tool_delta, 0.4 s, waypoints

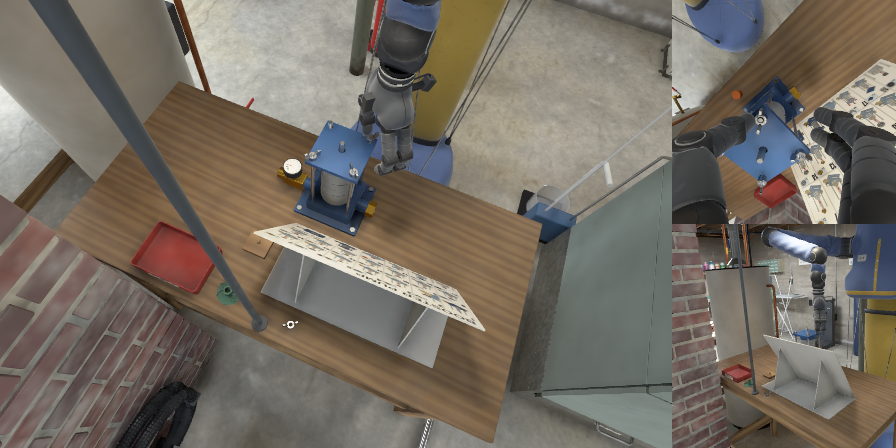R 120 644 471, 0 100 0, 37 0 -93, 76, tips 0 -50 177, 15 49 178, -15 48 178. Base. Camera 900, 5 91 42, 100 -6 0

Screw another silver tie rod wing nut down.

R516512501500500500500t500500500i500500500m500500500 B500500500
